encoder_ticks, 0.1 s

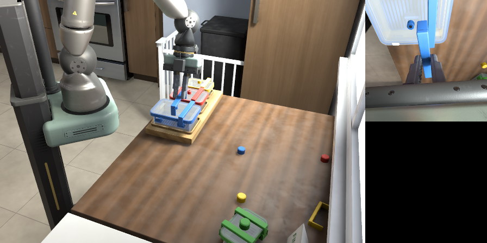R joints 7 8 -16 132 -23 49 -57, 316 -192 160, -21 -26 -94, 77 -64 1, 15. Torso joints 495. Base. Camera -36 -1087 686, 31 78 -55, 93 -37 1
2132,2133,1868,3549,1787,2602,1402,15,495,0,0,2048

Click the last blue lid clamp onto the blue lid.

2081,2109,1900,3604,1800,2613,1516,0,495,0,0,2048
